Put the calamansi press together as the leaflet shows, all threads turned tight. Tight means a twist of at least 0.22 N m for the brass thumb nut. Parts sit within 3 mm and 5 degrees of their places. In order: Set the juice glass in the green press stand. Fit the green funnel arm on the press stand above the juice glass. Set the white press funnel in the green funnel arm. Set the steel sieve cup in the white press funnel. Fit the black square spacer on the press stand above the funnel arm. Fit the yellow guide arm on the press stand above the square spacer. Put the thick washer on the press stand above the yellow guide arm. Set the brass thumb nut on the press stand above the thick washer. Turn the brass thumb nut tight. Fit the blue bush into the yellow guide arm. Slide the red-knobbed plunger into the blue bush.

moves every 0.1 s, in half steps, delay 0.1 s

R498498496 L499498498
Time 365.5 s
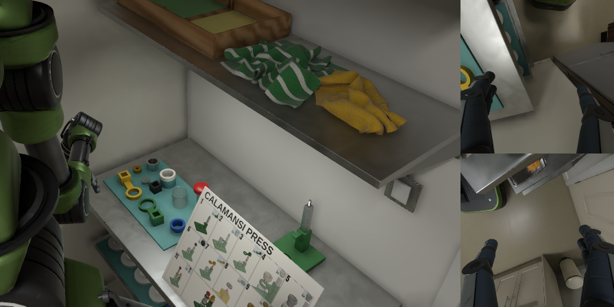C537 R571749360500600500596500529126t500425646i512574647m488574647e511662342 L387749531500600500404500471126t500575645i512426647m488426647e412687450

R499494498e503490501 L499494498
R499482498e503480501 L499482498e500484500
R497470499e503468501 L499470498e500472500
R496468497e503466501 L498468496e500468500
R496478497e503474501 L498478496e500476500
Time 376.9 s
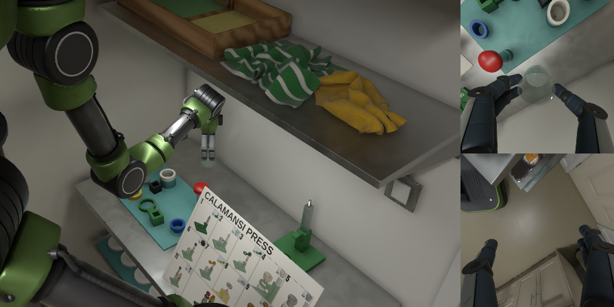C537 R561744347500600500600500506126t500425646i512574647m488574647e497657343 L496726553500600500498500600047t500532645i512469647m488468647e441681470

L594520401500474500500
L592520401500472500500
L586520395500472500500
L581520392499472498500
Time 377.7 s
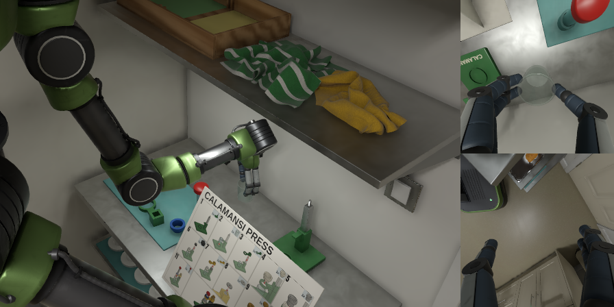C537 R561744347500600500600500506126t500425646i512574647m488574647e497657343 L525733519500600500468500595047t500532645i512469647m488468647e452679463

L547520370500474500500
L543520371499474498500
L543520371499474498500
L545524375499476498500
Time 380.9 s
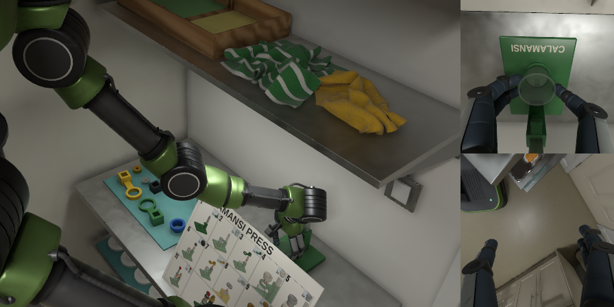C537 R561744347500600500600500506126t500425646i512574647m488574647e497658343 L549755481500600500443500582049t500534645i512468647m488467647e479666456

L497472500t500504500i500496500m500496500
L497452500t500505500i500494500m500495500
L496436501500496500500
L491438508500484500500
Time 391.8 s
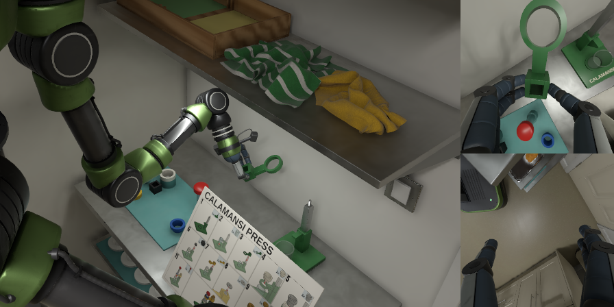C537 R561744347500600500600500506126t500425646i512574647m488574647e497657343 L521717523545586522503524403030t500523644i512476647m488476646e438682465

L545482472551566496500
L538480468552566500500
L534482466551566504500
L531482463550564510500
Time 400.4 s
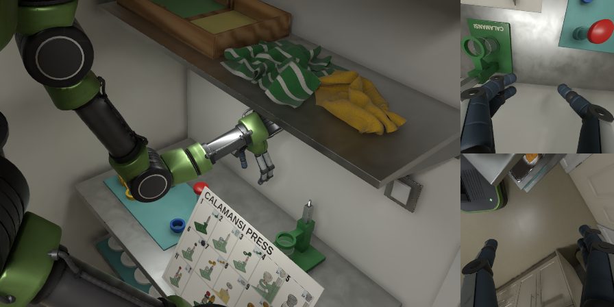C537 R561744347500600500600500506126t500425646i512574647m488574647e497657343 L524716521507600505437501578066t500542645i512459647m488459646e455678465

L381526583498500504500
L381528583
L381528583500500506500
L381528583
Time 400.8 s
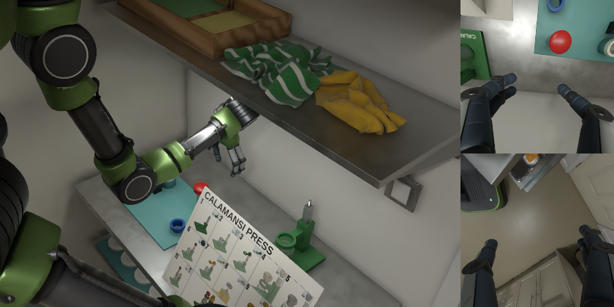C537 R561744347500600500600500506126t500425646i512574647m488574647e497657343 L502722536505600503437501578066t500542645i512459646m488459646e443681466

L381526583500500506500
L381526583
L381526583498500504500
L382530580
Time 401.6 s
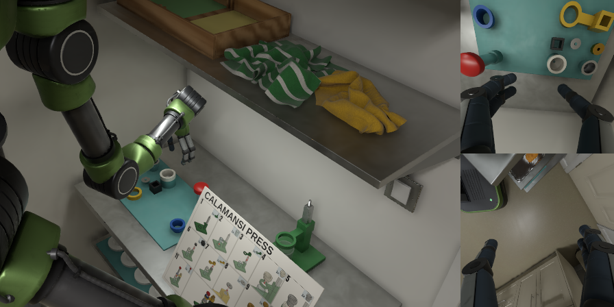C537 R560744347500600500600500506126t500425646i512574647m488574647e497657343 L464733562501600500437501578066t500542645i512459646m488459646e435681471

L457590529
L479574513
L491554502
L496530498
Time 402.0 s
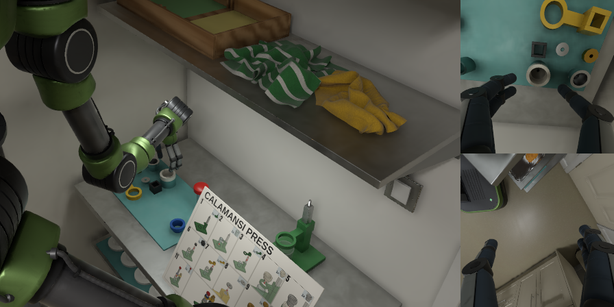C537 R560744347500600500600500506126t500425646i512574647m488574647e497657343 L457746567500600499437501578066t500542645i512459646m488459646e434681474

hold
hold
L499498498
hold
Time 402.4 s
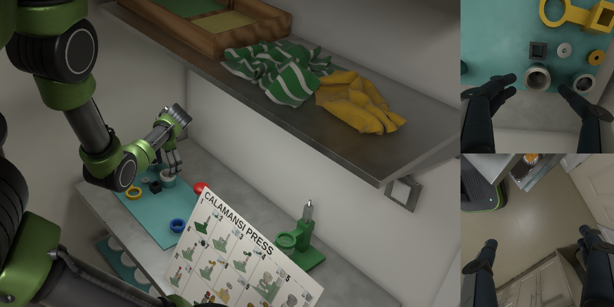C537 R560744347500600500600500506126t500425646i512574647m488574647e497657343 L456750567500600500437500578066t500542645i512459646m488459646e434681474

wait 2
L500504500
L500514500
L501528502
L501540502t500496500i500504500m500504500
L501538502t500495500i500505500m500505500
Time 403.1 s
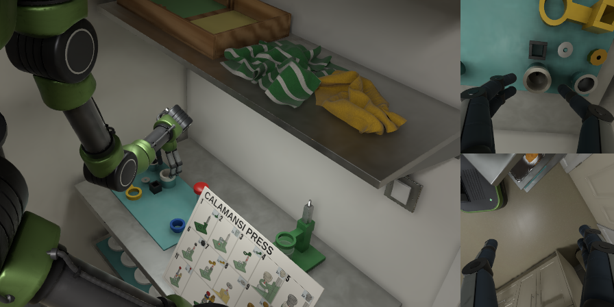C537 R561744347500600500600500506126t500425646i512574647m488574647e497657343 L457752567500600500437500578066t500542645i512459646m488459646e435680475

L499532498t500495500i500505500m500505500
L499518498t500495500i500505500m500505500
L497508497t500495500i500505500m500505500
Lt500495500i500505500m500505500
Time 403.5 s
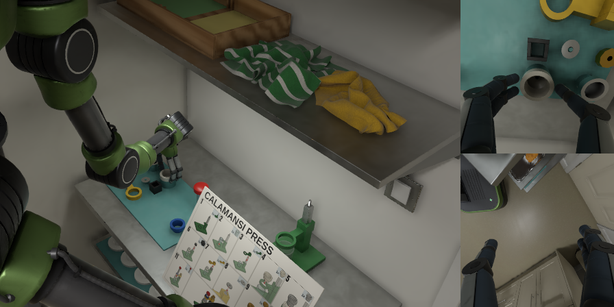C537 R561744347500600500600500506126t500425646i512574647m488574647e497657343 L457758567500600500437500578056t500537645i512464647m488464646e435680477

Lt500495500i500505500m500505500
Lt500501500i500501500m500505500
Lt500498500i500502500m500502500
L497492500t500492498i500506499m500505499
L497484500t500486497i500509498m500507498
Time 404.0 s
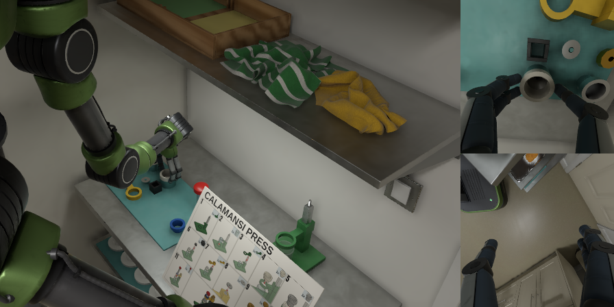C537 R560744347500600500600500506126t500425646i512574647m488574647e497657343 L457758567500600500437500578049t500534645i512468647m488468647e435680477

L499470498t500486497i500510498m500509498
L497458497t500486497i500511498m500510498
L497448497
L497446497
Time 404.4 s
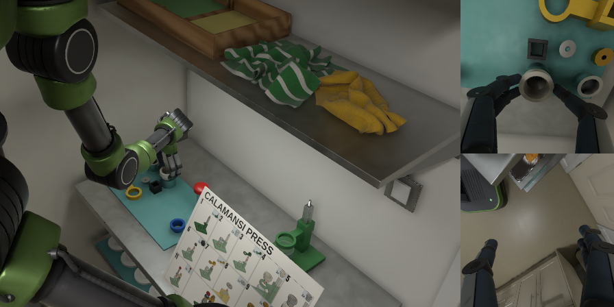C537 R561744347500600500600500506126t500425646i512574647m488574647e497657343 L457754567500600500437500578047t500532645i512468647m488468646e435680476

L499454498
L499466498
L499480498
hold
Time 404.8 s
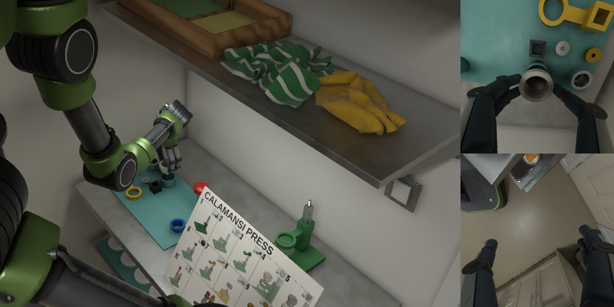C537 R560744347500600500600500506126t500425646i512574647m488574647e497657343 L457747567500600500437500578047t500532645i512468647m488468646e434681475

hold
hold
L500486497
L506478495
L525470489
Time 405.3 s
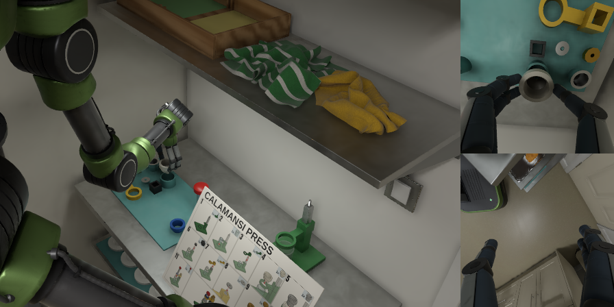C537 R561744347500600500600500506126t500425646i512574647m488574647e497657343 L457746567500600500437500578047t500532645i512468647m488468646e434681474

L548472480500502500500
L580474471
L605478460500504500500
L624480455500506500500
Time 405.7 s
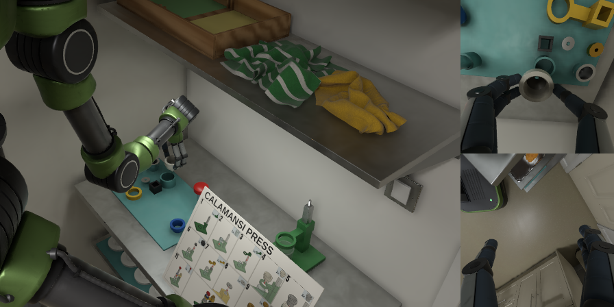C537 R560744347500600500600500506126t500425646i512574647m488574647e497657343 L464742565500600500437500578047t500532645i512468647m488468646e436681474

L632482451
L633482450500506500500
L633480450
L632480445499506498500
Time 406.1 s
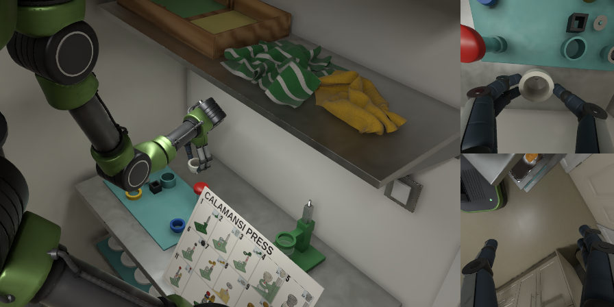C537 R561744347500600500600500506126t500425646i512574647m488574647e497657343 L488739558499600500440499580047t500532645i512468647m488468646e446678476

L630478439500506497500
L625478428500506497500
L613478414499506498500
L602478400500506500500
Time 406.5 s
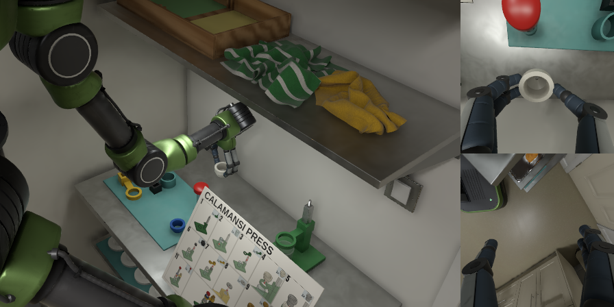C537 R561744347500600500600500506126t500425646i512574647m488574647e497657343 L509736548500600501443500582047t500532645i512468647m488468646e455675476

L587478386500506500500
L574478377500506500500
L560478370499506498500
L550480365499506498500
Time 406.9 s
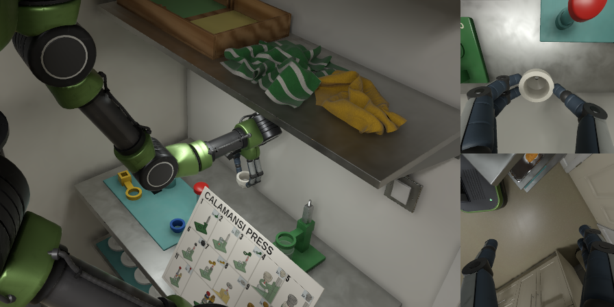C537 R561744347500600500600500506126t500425646i512574647m488574647e497657343 L524733530500600501445499584047t500532645i512468647m488468646e460675469

L546480363499506498500
L545480362
L545482362498506501500
L552486364
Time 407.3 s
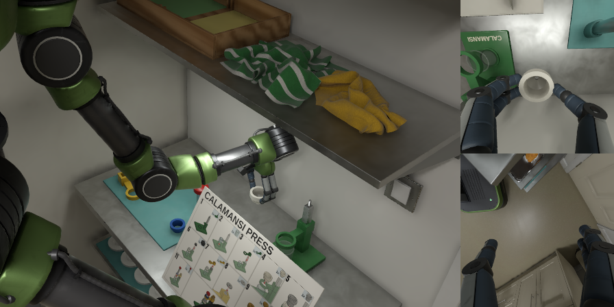C537 R560744347500600500600500506126t500425646i512574647m488574647e497657343 L532730511500600501448499585047t500532645i512468647m488468646e460676463

L557494370497506500500
L560502386499504498500
L557510407499504498500
L546510434
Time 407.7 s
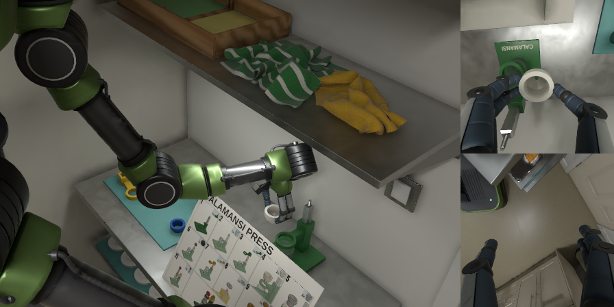C537 R561744347500600500600500506126t500425646i512574647m488574647e497657343 L543729488500600501450499587047t500532645i512468647m488468646e467674456

L532510457
L517506477
L507502489
hold
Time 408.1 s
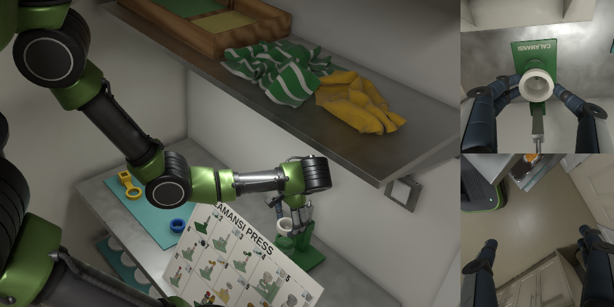C537 R561744347500600500600500506126t500425646i512574647m488574647e497658343 L549731481500600500451500587047t500532645i512468647m488468646e471672455

hold
hold
L498504501
L498512501
L498516501
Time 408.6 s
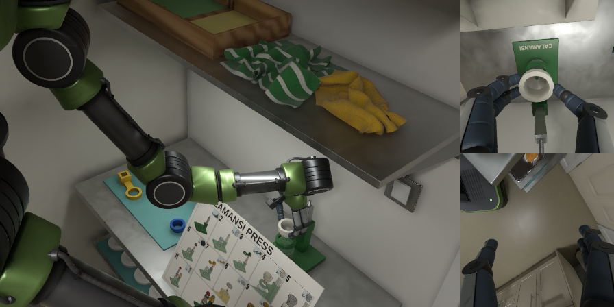C537 R561744347500600500600500506126t500425646i512574647m488574647e497658343 L549731481500600500451500587047t500532645i512468647m488468646e471672455

L497518500
L497520500
L497526500
L497532500
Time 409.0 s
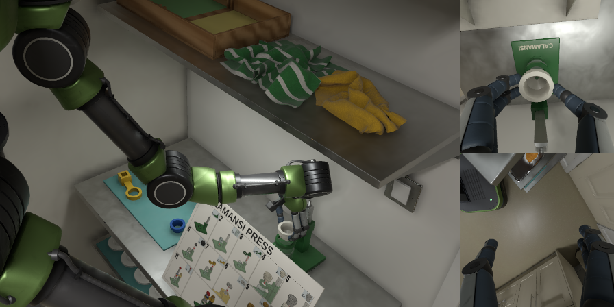C537 R561744347500600500600500506126t500425646i512574647m488574647e497658343 L549734481500600500451500587047t500532645i512468647m488468646e472672455

L497536500
L497532500
L497524500
hold
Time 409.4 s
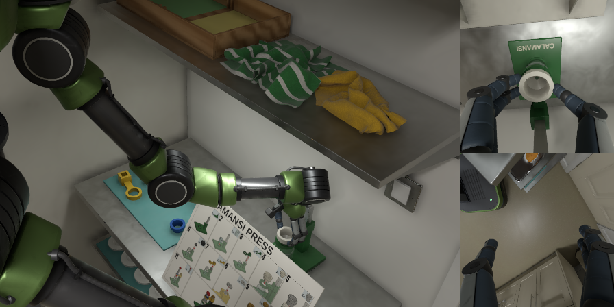C537 R561744347500600500600500506126t500425646i512574647m488574647e497658343 L549741481500600500451500587047t500532645i512468647m488468646e472671455

hold
hold
Lt500491498i500509498m500508498
L497498500t500497500i500503500m500503500
L499496498t500501500i500499500m500499500
